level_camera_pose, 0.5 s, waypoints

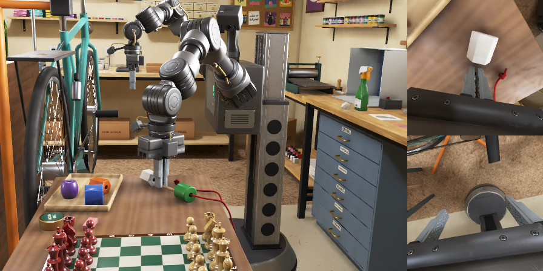R -276 216 1794, 0 100 0, -13 0 99, 110. L -96 374 1078, 0 100 -1, 75 0 66, 4. Camera 393, 1 23 97, 100 -3 0
R431554699500600500487500599110 L476594520500600499575500566004

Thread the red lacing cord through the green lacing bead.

L474595521500600499575501566022
